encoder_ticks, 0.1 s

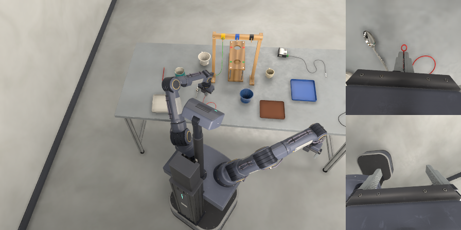R joints 29 1 2 83 -18 87 -28, 342 -464 246, 0 0 -100, 0 -100 0, 110. L joints 24 32 25 92 -41 60 -163, 507 297 49, 6 3 -100, -1 -100 -3, 2. Torso joints 382. Base. Camera -576 -408 1802, 38 39 -84, 59 -80 -10
2381,2058,2071,2997,1845,3032,1735,110,2321,2416,2329,3096,1583,2727,196,2,382,0,0,2048

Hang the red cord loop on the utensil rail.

2381,2058,2071,2997,1845,3032,1735,110,2288,2342,2341,3099,1581,2756,224,0,382,0,0,2048
